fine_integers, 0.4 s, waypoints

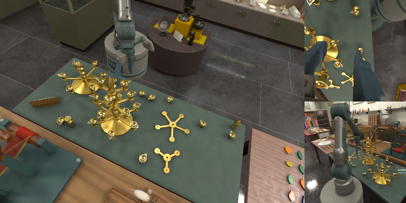R 339 286 221, -6 1 -100, -94 32 6, 71. Base. Camera 874 710 878, -53 -26 -81, -54 84 9
33858,28600,22150,18027,-25247,-693,7108,0,0,0

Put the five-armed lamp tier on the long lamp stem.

31978,39268,17826,23042,-20414,-918,7108,-2,4,1
